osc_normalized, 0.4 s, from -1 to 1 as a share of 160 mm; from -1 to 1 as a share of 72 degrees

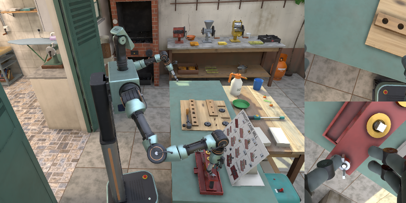R 465 -518 150, 0 0 -100, 89 45 0, 35, tips 0 -26 145, 12 25 146, -12 25 147. L 542 488 253, 44 0 -90, 0 -100 0, 126, tips 0 75 145, 12 -74 147, -12 -74 147. Base. Camera 8 -1210 1100, 15 83 -53, 98 -20 -4

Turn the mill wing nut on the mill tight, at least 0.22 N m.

[0.125, 0.042, -0.005, 0.000, 0.000, 0.000, 0.45, 0.000, 0.000, 0.000, 0.000, 0.000, 0.000, 0.000, 0.000, 0.000, -0.003, 0.000, 0.001, 0.000, 0.000, 0.000, -1.00, 0.000, 0.000, 0.000, 0.000, 0.000, 0.000, 0.000, 0.000, 0.000, 0.000, 0.000, 0.000]
